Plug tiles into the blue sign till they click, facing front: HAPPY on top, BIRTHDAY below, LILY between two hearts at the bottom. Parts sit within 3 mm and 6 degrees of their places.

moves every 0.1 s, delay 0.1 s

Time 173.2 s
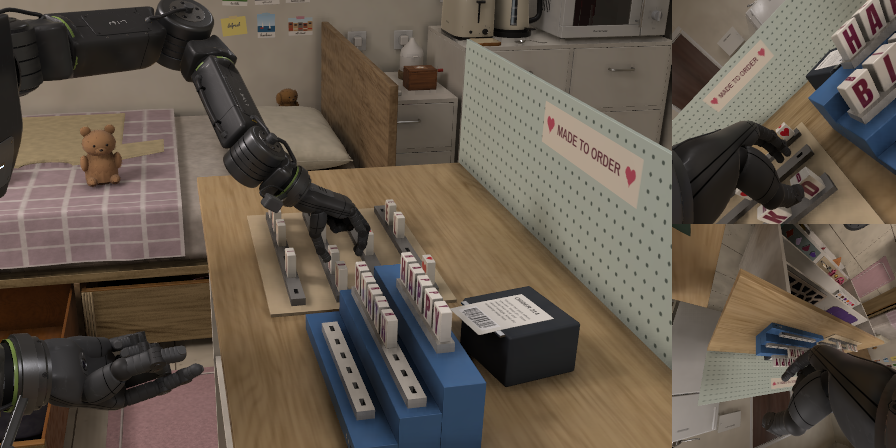C522 R468603409596475513509571570029t512511604i512568605m505537562r491534556l482533550e365556364 L503639549519598503403519482036t513485604i520436605m506436606r492467556l482467549e437566602

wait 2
L499506500t500497500i500503500m500505500
L499512500t500496500i500505500m500506500
L498516500t500496500
L498516500t500496500i500504500m500506500
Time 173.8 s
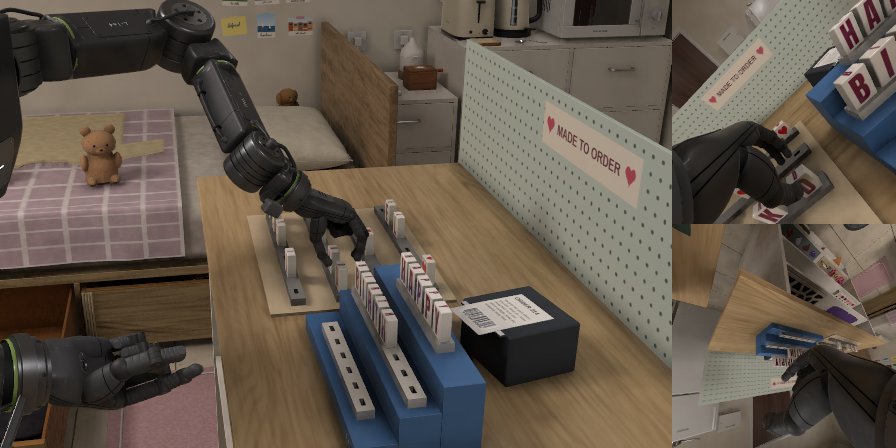C522 R468603409596475513509571570029t512511604i512568605m505537562r491534556l482533550e365556364 L503642549519598503403519482029t513482604i520440605m506441606r492467556l482467549e437567601

L499513500t500496500i500504500m500506500
L499509501t500496500i500504500m500506500
L499505501t500496500i500504500m500506499
Lt500496500i500504500m500506500
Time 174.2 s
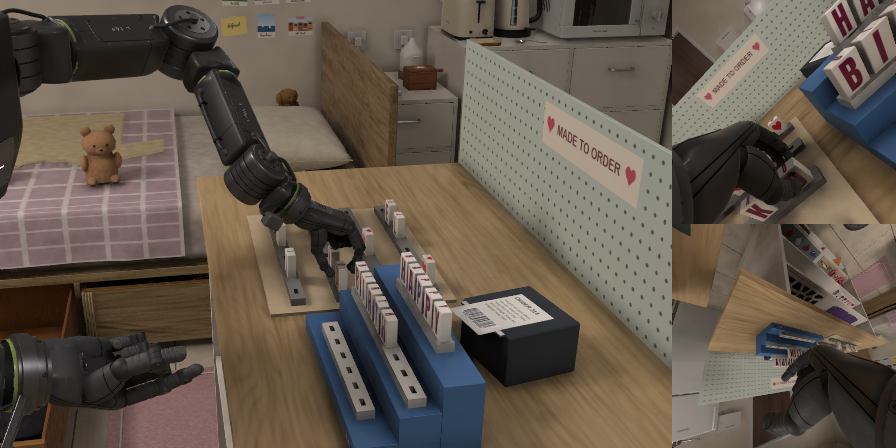C522 R468603409596475513509571570029t512511604i512568605m505537562r491534556l482533550e365556364 L503646549519598503403519482020t513478604i520444605m506448606r492467556l482467549e438570600

Lt500496500i500504500m500506500
Lt500496500i500505500m500505500
Lt499500500i500505500m500500499
Li500505500
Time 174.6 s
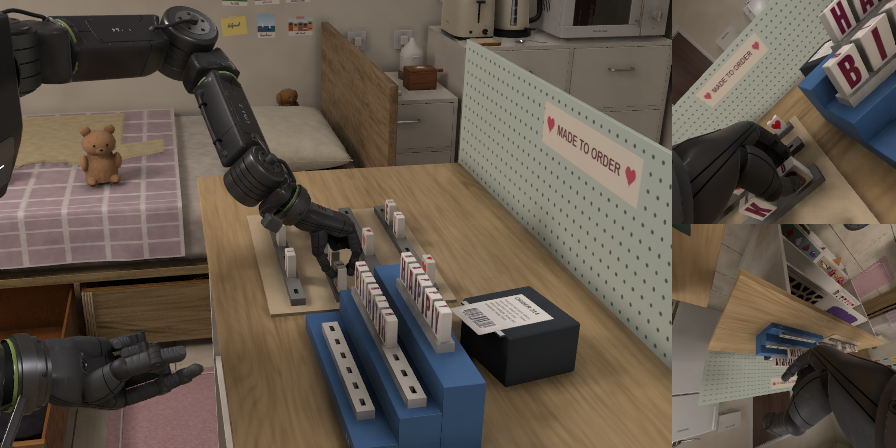C522 R468603409596475513509571570029t512511604i512568605m505537562r491534556l482533550e365556364 L503646549519598503403519482012t513476605i520449605m506452606r492467556l482467549e438570600

Li500505500
Lt500496499i500501499m500502499
L499495500t501490498i499502499m499505499r500500498
L499486500t502486496i499503498m499506498l501500498
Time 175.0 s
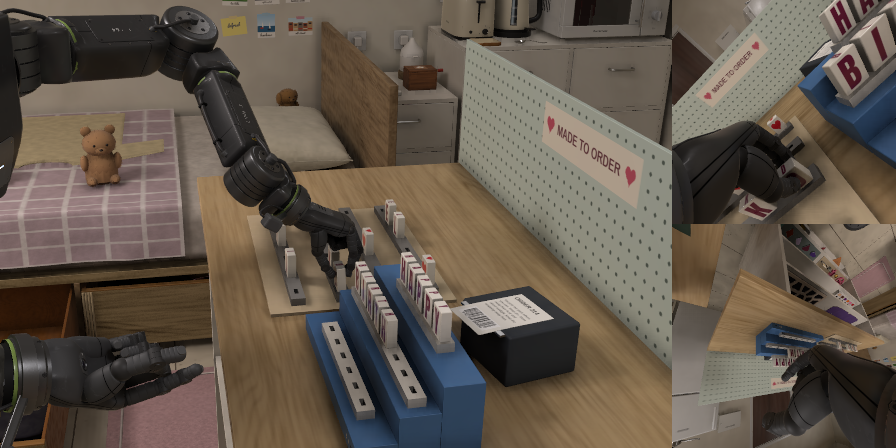C522 R468603409596475513509571570029t512511604i512568605m505537562r491534556l482533550e365556364 L503646549519598503403519482012t512476605i520452605m506452605r492467556l482467549e438570600

L499474500t502486496i499505498m499506498r500500497e497486504
L499463498t501487496i499506498m500507497
L498455492r500500498l500500498
L496451484500500501500r500500498
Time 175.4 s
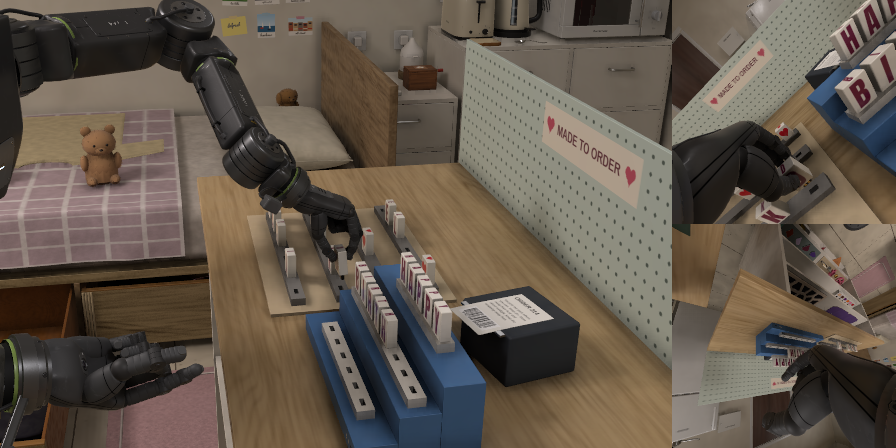C522 R468603409596475513509571570029t512511604i512568605m505537562r491534556l482533550e365556364 L503637548519598503404519482010t513474604i520452605m505452605r492467553l482467548e437566601

L495455471r500500498l500500498
L496463458500500502500e521481478
L499474447r500500498l500499498e531483465
L503483439500499501500e538480450
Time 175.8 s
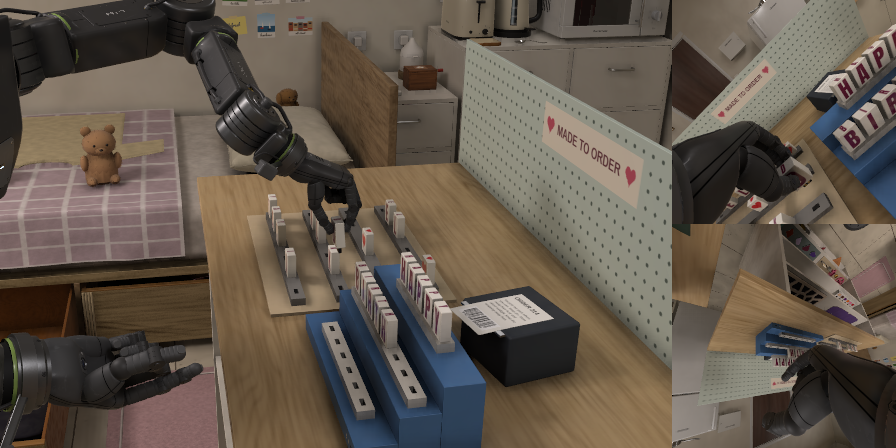C522 R468603409596475513509571570029t512511604i512568605m505537562r491534556l482533550e365556364 L502623538518598503403518482009t513474604i520452605m506452605r492467551l482467546e439560599

L506490435500499501500e539476439
L508495433r500499498l500499498e536475431
L509497434500500501500e529475430
L510498434499500501500e523484431
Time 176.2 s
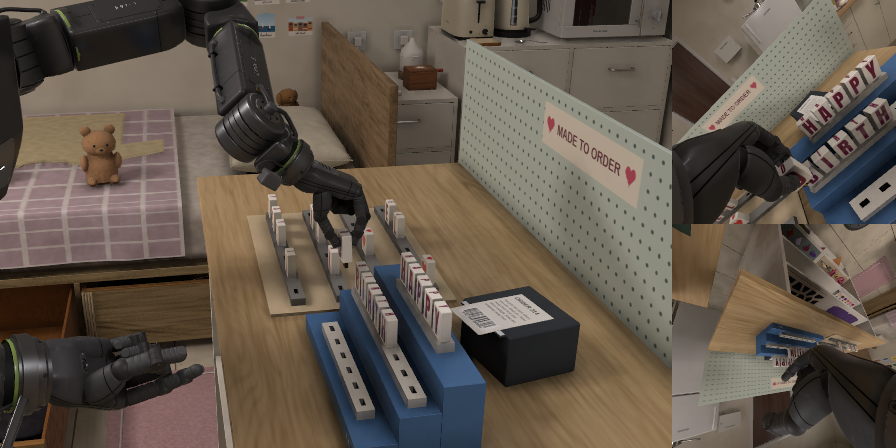C522 R468603408596475513509571570029t512511604i512568605m505537562r491534556l482533550e365556364 L505620515516599504403517481009t513474604i520452605m506452605r492466549l482465544e452553580

L510499434499500501500e518490429
L511499434r499499499e512492430
L512501436499500501500e508500434
L514503440
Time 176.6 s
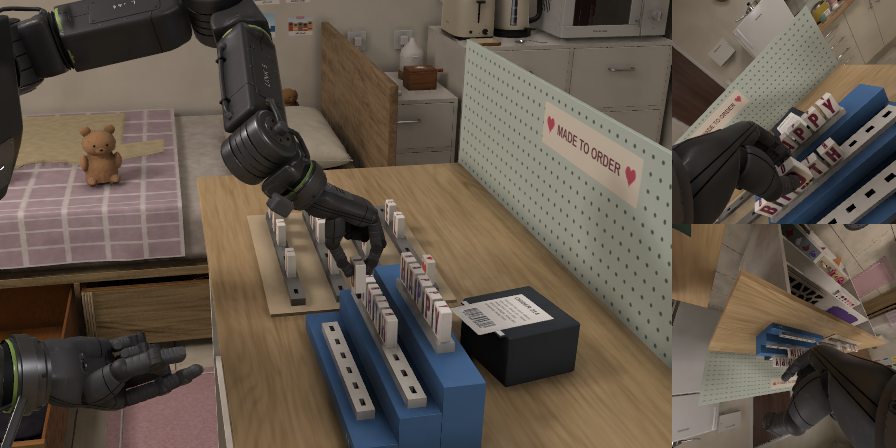C522 R468603408596475513509571570029t512511604i512568605m505537562r491534556l482533550e365556364 L509620493515599504403515481009t513474604i520452605m506452605r492465548l482465543e459548556

L516508450499500501500
L520513466
L520517481
L519517494
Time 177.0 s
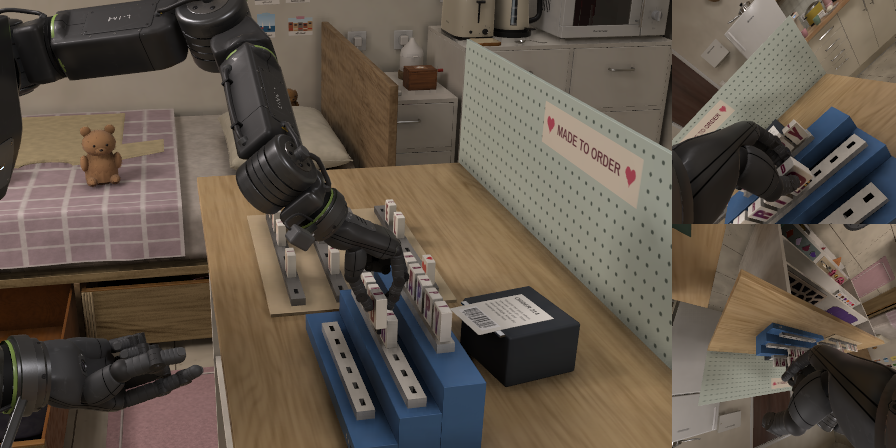C522 R468603408596475513509571570029t512511604i512568605m505537562r491534556l482533550e365556364 L515623476513599503403513480009t513474604i520452605m506452605r491465547l482465543e461552538

L514513501
hold
hold
hold
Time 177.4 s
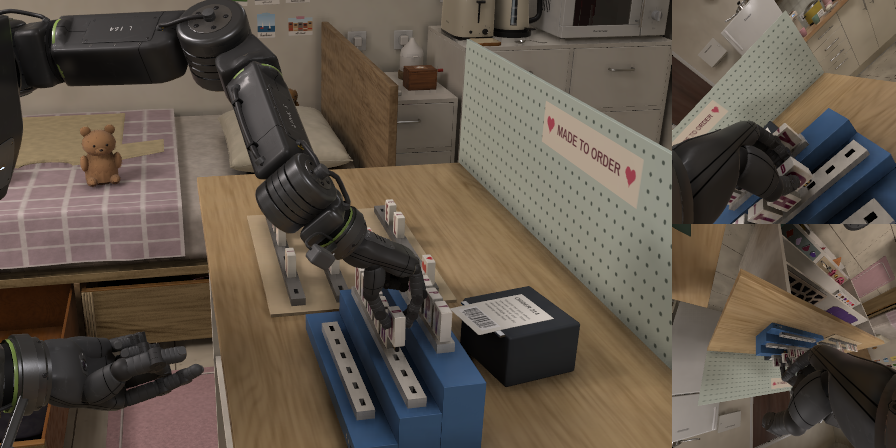C522 R468603408596475513509571570029t512511604i512568605m505537562r491534556l482533550e365556364 L520627475513599503403513481009t513474604i520452605m506452605r491465547l482465543e461557534

L499500502
hold
L499500502500499500500
hold
L499501501500501500500
L500503501501503501500
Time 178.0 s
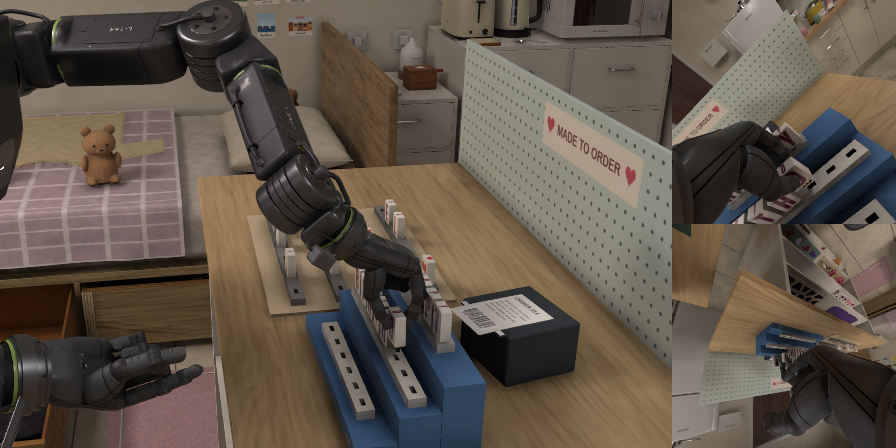C522 R468603408596475513509571570029t512511604i512568605m505537562r491534556l482533550e365556364 L520627475513599503403514480009t513474604i520452605m506452605r491465547l482465543e461558534

L500506502502504501500
L500506502
L500506501
L499505501
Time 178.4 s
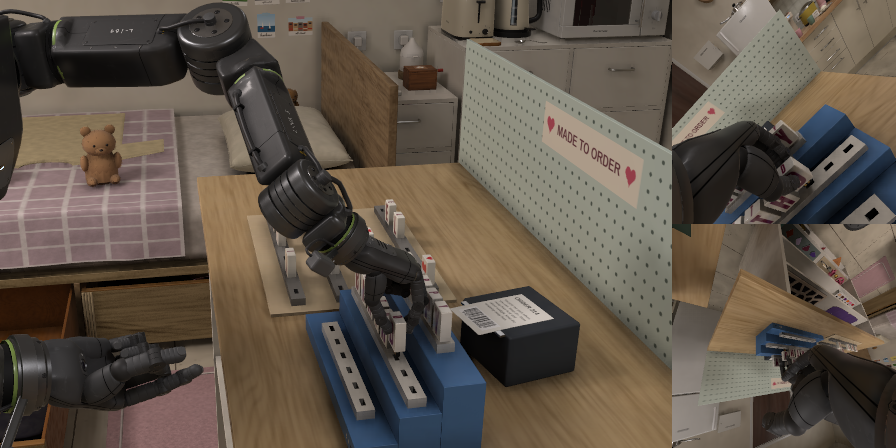C522 R468603408596475513509571570029t512511604i512568605m505537562r491534556l482533550e365556364 L520629475512599504402513484009t513474604i520452605m506452605r491465547l482465543e461559534

L499504501
L499504501t500488497i499505498m499508496r500499500
L499503501
hold
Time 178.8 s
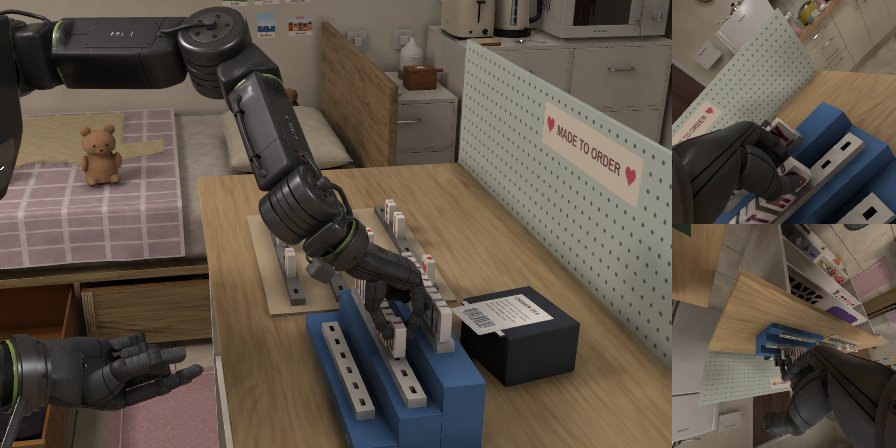C522 R468603408596475513509571570029t512511604i512568605m505537562r491534556l482533550e365556364 L520631475512599504402513484010t513475605i520452605m506453605r491465547l482465543e461560533

hold
hold
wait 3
L499499502
hold
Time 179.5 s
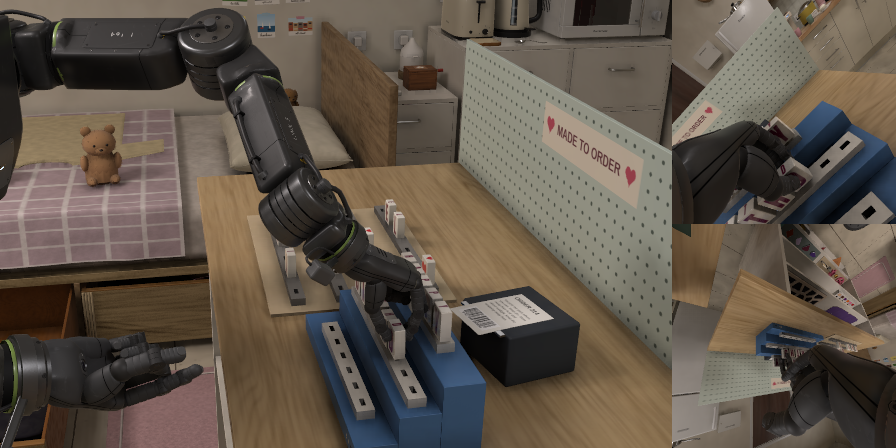C522 R468603408596475513509571570029t512511604i512568605m505537562r491534556l482533550e365556364 L520632475512599504402513484010t513475605i519452605m505453605r491464547l482465543e461560533

hold
hold
L499503502t502475490i498510496m499512493r500500501l500500501
L499507502t505460477i497518491m498520487
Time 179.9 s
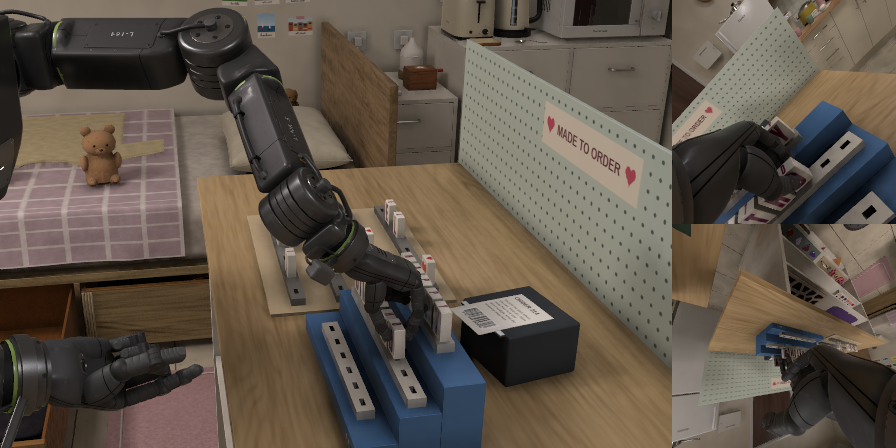C522 R468603408596475513509571570029t512511604i512568605m505537562r491534556l482533550e365556364 L520632475512599504402513484009t513475605i519452605m505453605r491464547l482465543e461560534

L499511501t507453467i496524487m497524483
L499513501m497524482r500500499
L499515502i496525486m497525482l500500499
L500518502500500501500e500515498
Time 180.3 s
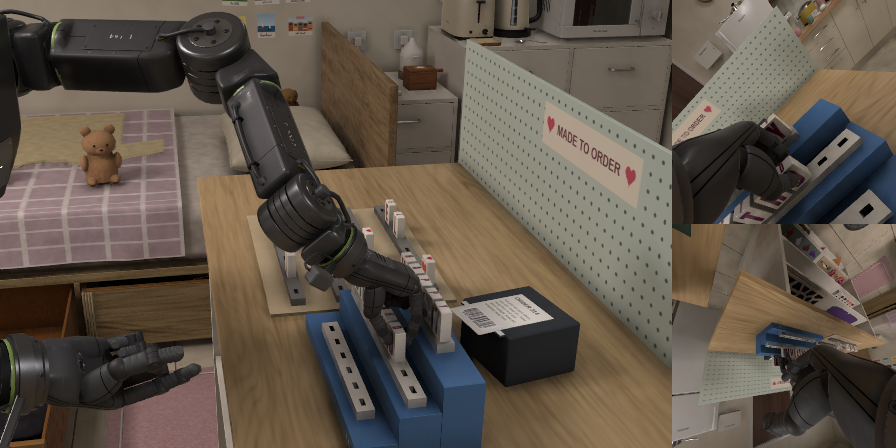C522 R467602408596475513509571570029t512511604i512568605m505537562r491534556l482533550e365556364 L520633475513599504402513484007t513472604i519452605m505453605r492464548l482465544e461562533

L500517502t508455467m498525484r500499499e500516498
L500516502
L500510502
L500503502e501504503
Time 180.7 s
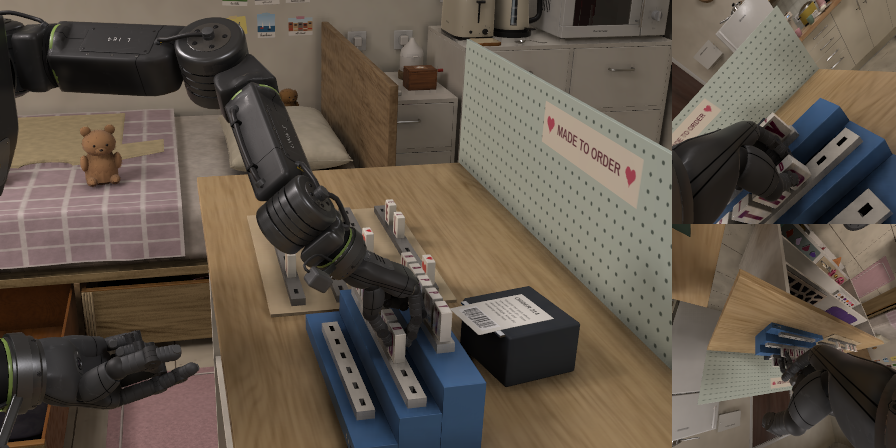C522 R467602408596475513509571570029t512511604i512568605m505537562r491534556l482533550e365556364 L520634475513599504402514484007t513472604i520452605m505453605r492464547l481465543e461564533

L501499502e501504504
L500496502e500500504
L500496502
hold
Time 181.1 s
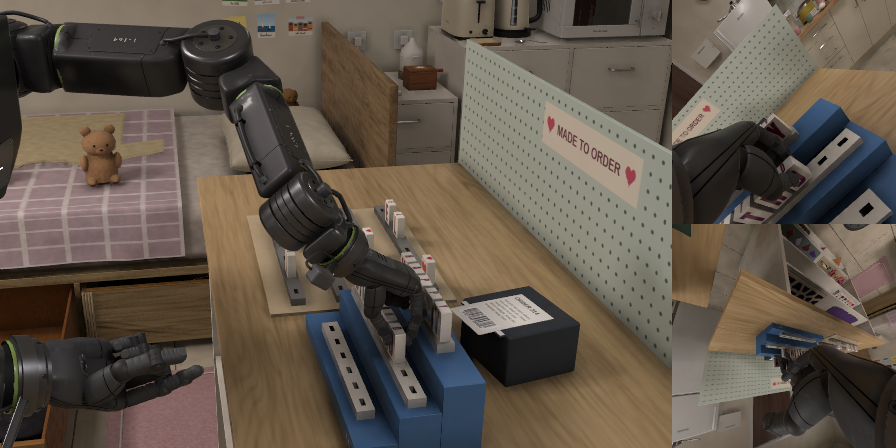C522 R468603408596475513509571570029t512511604i512568605m505537562r491534556l482533550e365556364 L520633475512599504402512484007t513472604i520452605m505453605r492464547l481465543e462564535

hold
L499498502t505460476i496519490m499519488
L499499502t501485496i499507498m500507497
Lt500501500i500499500m500499500
Lt500501500i500499500
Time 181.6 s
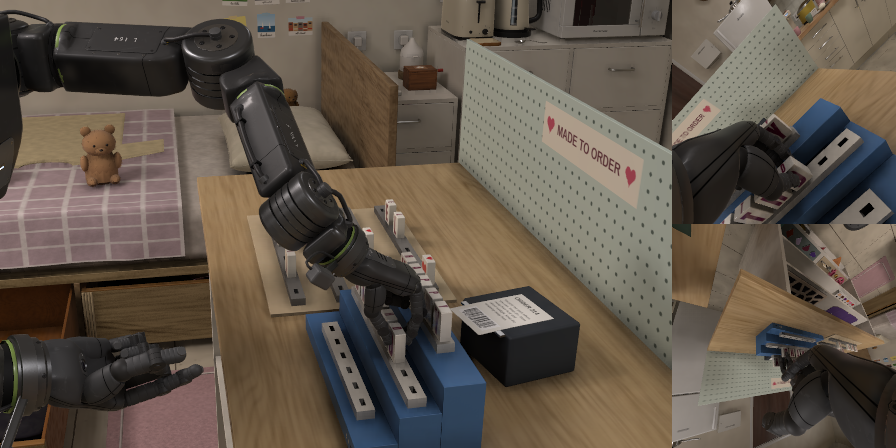C522 R468603408596475513509571570029t512511604i512568605m505537562r491534556l482533550e365556364 L520633475512599504402512484009t513474604i520452605m505453605r492464547l481465543e462564535

L499500501t500501499i500498499m500498499
Lt500501499i500498499m500498499
Lt499504500i500494500m500494500r500501501l500500501
L499499501t499506500i500492500m500492500
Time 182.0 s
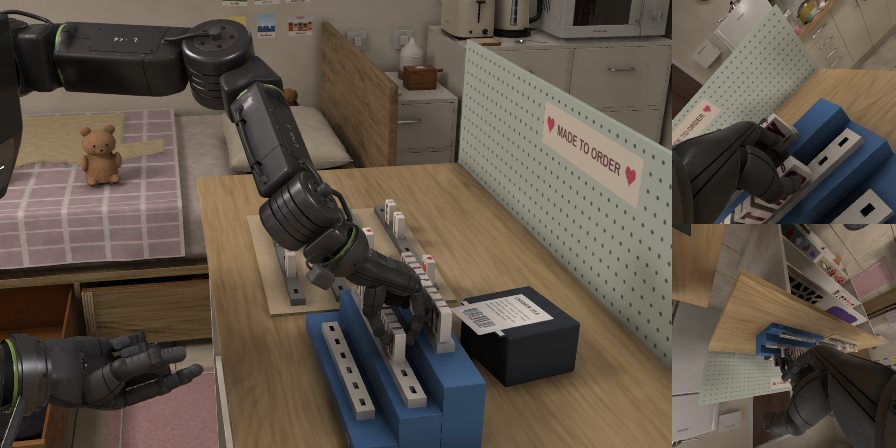C522 R468603408596475513509571570029t512511604i512568605m505537562r491534556l482533550e365556364 L520633476512599504402512484014t514476604i520449605m505450605r492464547l481465543e462564535

Lt499504500r500502505l501502504
Lt499501500i500497500m500495500r500501503l501502505
L499493501t500502500i500496500m500491500r500501506
L497484502t500505501i500494501m500488501
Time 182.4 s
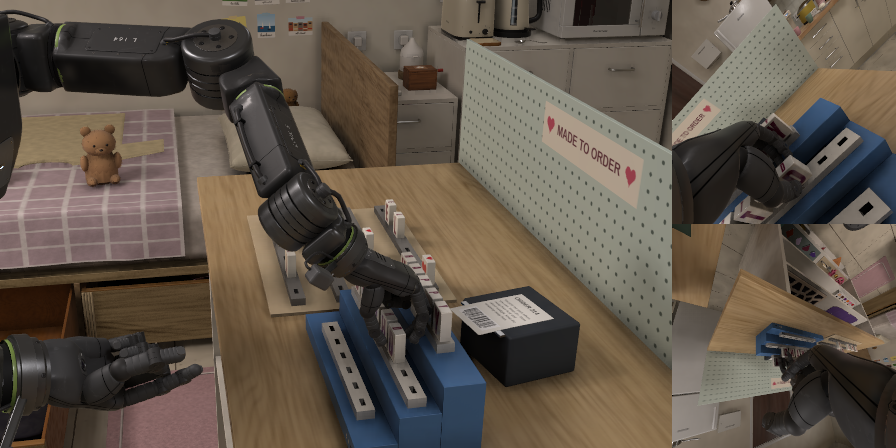C522 R468603408596475513509571570029t512511604i512568605m505537562r491534556l482533550e365556364 L520633475512599504402512484024t513480604i520442605m505445604r492466551l482467547e462564535

L494476508t500505500m500487500r500501504l500500501
L491474519t500503500m500488500r500500502l500500501
L487480535i500499500m500492500l500500501e500478536
L484487550m500501501l500500501
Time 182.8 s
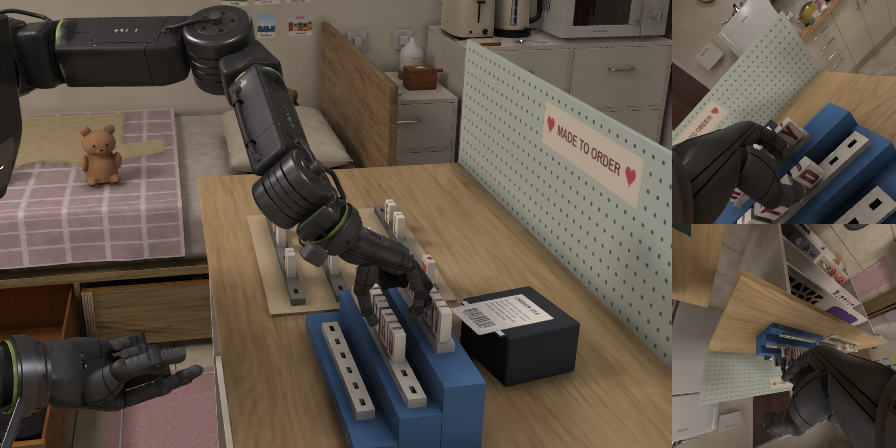C522 R468603408596475513509571570029t512511604i512568605m505537562r491534556l482533550e365556364 L518626479512599504402513484038t513485604i520437606m505432605r492466555l482467549e462560539

L481493561500500500500m500505500
L480497567500500499500m500505500
L479499569m500503500l501500501e486491563
L480500570e481491563
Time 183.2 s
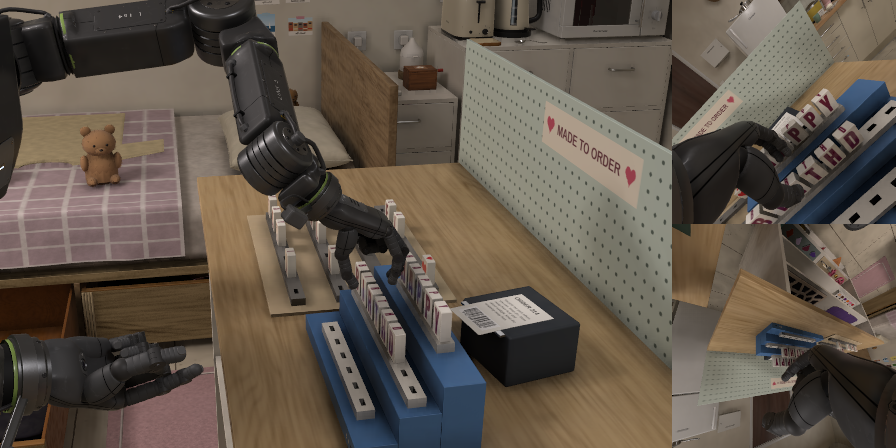C522 R468603408596475513509571570029t512511604i512568605m505537562r491534556l482533550e365556364 L512624499514599504402514484036t513485604i520437606m505435605r492466555l482467549e460555557

L479500570500499500500e476493562
L479500570e471498563
L478501570500499500500e466499561
L478502569e461503560
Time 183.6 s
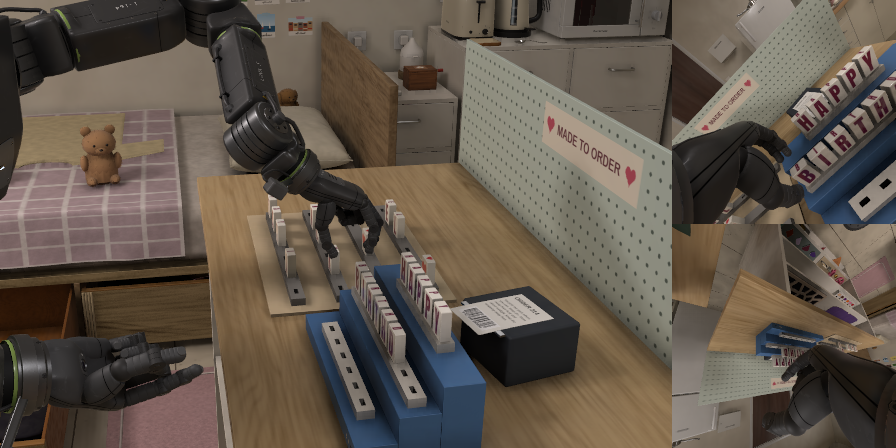C522 R468603408596475513509571570029t512511604i512568605m505537562r491534556l482533550e365556364 L505624522514599504402515484036t513485604i520437606m505436605r492466555l482467550e453552579

L477504568500500499500e455511559
L476505567500500499500e447520560
L476507568e440527557
L476508567500499499500e435529551
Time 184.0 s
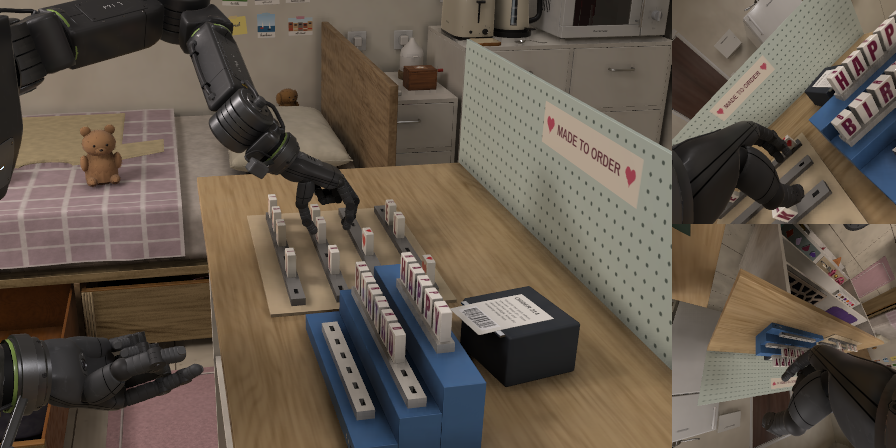C522 R468603409596475513509571570029t512511604i512568605m505537562r491534556l482533550e365556364 L498625545516599503403516484036t513485604i520437606m505436605r492466555l482467550e437555600

L475509567e432526542
L475508567
L475508566500500499500
L475508566
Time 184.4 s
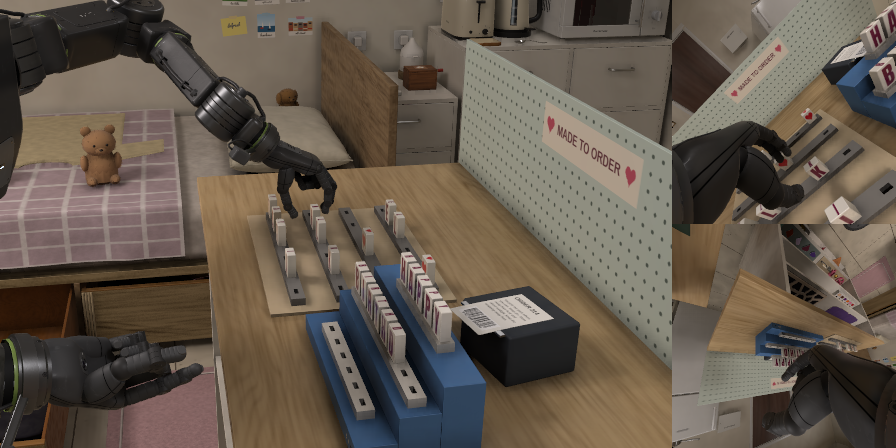C522 R468603409596475513509571570029t512511604i512568605m505537562r491534556l482533550e365556364 L489628568516599503403517483036t513485604i520437606m505436605r492466555l482467550e414564616

L475509566500499499500
L475510566501499499500
L476511562501499498500
L478513557e453506500
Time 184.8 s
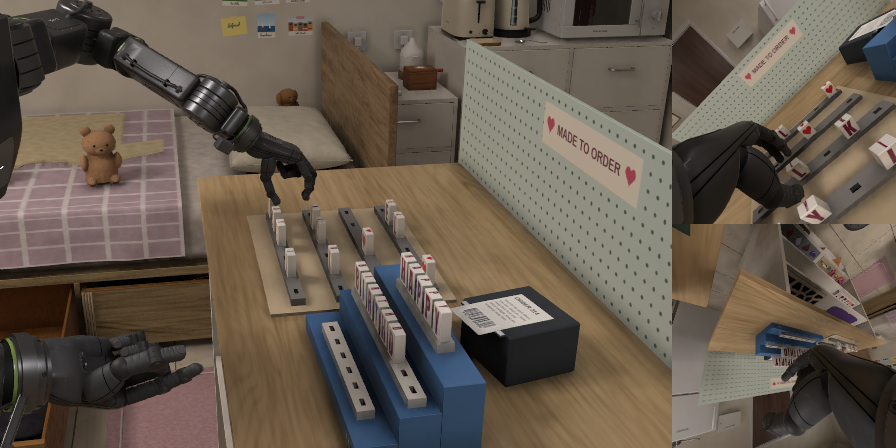C522 R468603409596475513509571570029t512511604i512568605m505537562r491534556l482533550e365556364 L481631590517598503403518483036t513485604i520437606m505436605r492466555l482467550e390569621

L482516546e467504499
L487519534e481503499
L492517521e492503499
hold
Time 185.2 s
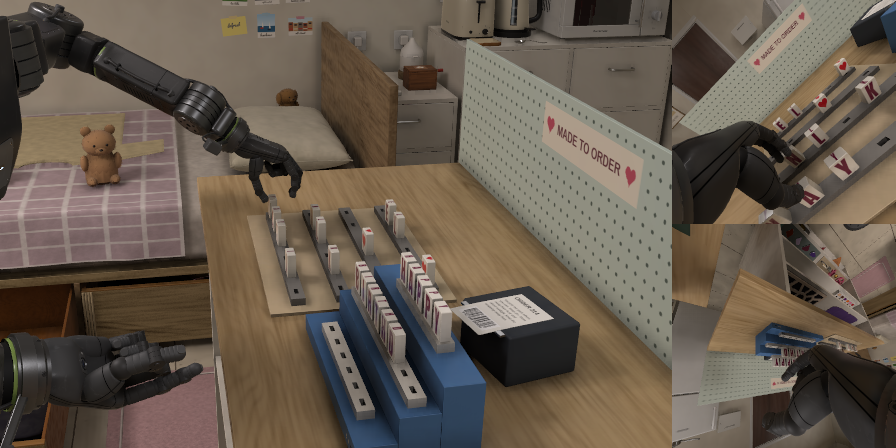C522 R468603409596475513509571570029t512511604i512568605m505537562r491534556l482533550e365556364 L475637605518598504403519483036t513485604i520437606m505436605r492466555l482467550e378571621

hold
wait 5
L499499499
hold
hold
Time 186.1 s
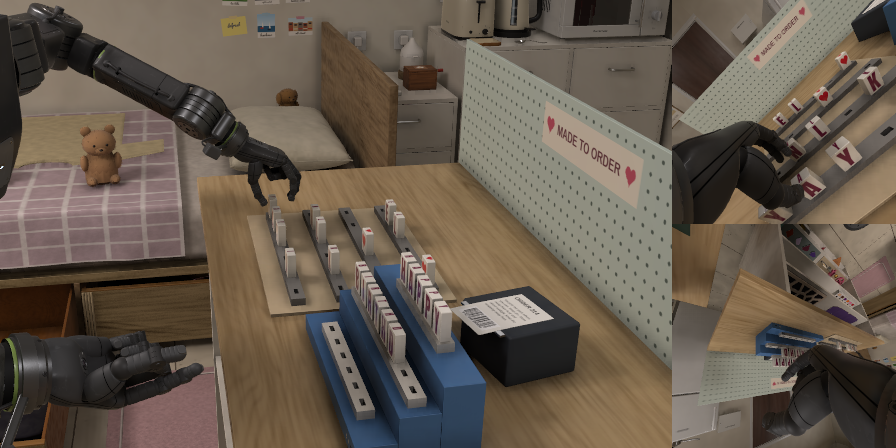C522 R468603409596475513509571570029t512511604i512568605m505537562r491534556l482533550e365556364 L475639607518598504403519482036t513485604i520437606m505436605r492466555l482467550e377572621

hold
L499506499t500498500i500504500m500503500
L499513499t500496500i500506500m500505500
L499517500t500496500i500506500m500505500e510498501
L499518500t500496500i500506500m500505500e513496501
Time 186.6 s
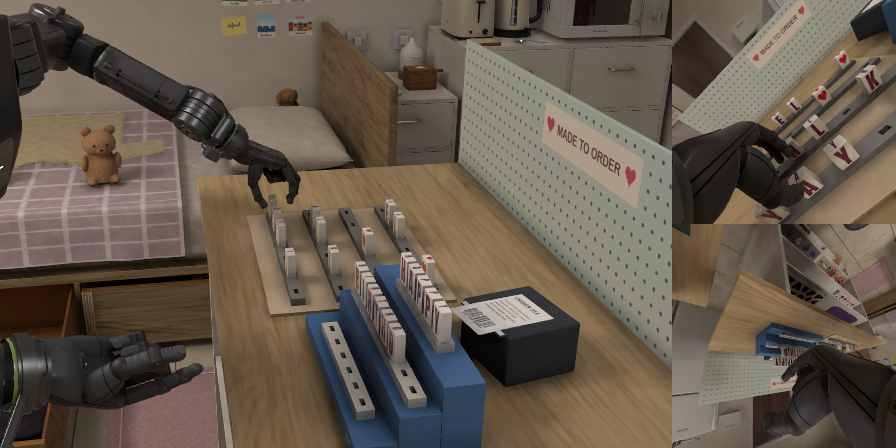C522 R468603409596475513509571570029t512511604i512568605m505537562r491534556l482533550e365556364 L475641607518598504403519482032t513484604i520440606m505438605r492466555l482467550e378572621

L499514500t500496500i500506500m500505500e511495501
L499510499t500496500i500506500m500505500e508496501
Lt500496500i500506500m500505500e506498500
Lt500496500i500506500m500505500
